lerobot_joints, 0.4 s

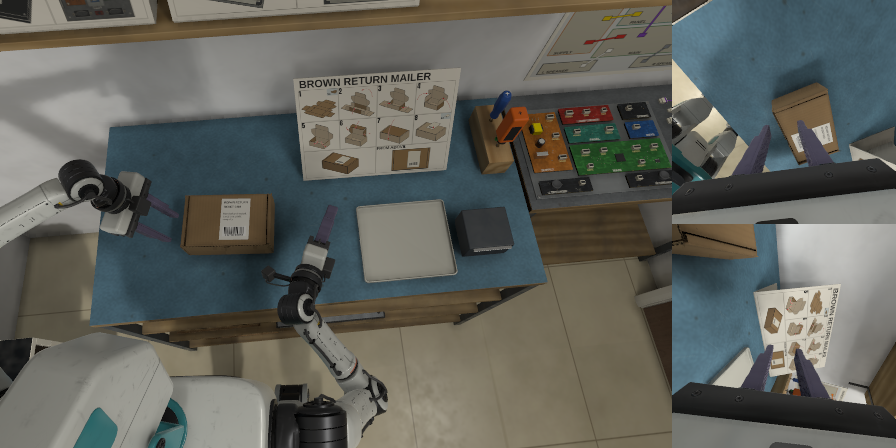R joints 6 20 -21 139 -25 -84 -46, 507 -269 169, 90 -28 -34, 30 -18 94, 40. L joints 110 37 -105 92 -65 74 -52, 494 116 172, 1 -27 -96, 97 -22 7, 50. Torso joints 377. Base. Camera 122 -264 1141, 35 -2 -94, -3 -100 1
{"right_j1.pos": 5.9, "right_j2.pos": 20.3, "right_j3.pos": -21.2, "right_j4.pos": 139.5, "right_j5.pos": -25.1, "right_j6.pos": -83.6, "right_j7.pos": -46.5, "right_grip.pos": 31, "left_j1.pos": 109.9, "left_j2.pos": 37.0, "left_j3.pos": -105.4, "left_j4.pos": 92.5, "left_j5.pos": -65.0, "left_j6.pos": 73.7, "left_j7.pos": -52.1, "left_grip.pos": 39, "t1.pos": 377.2, "forward.pos": 0.0, "left.pos": 0.0, "turn_left.pos": 0.0}

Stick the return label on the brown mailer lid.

{"right_j1.pos": 5.9, "right_j2.pos": 20.3, "right_j3.pos": -21.1, "right_j4.pos": 139.4, "right_j5.pos": -25.0, "right_j6.pos": -83.6, "right_j7.pos": -46.4, "right_grip.pos": 31, "left_j1.pos": 112.1, "left_j2.pos": 46.3, "left_j3.pos": -105.2, "left_j4.pos": 94.2, "left_j5.pos": -64.2, "left_j6.pos": 79.1, "left_j7.pos": -58.5, "left_grip.pos": 39, "t1.pos": 377.0, "forward.pos": -0.1, "left.pos": 0.0, "turn_left.pos": 0.0}
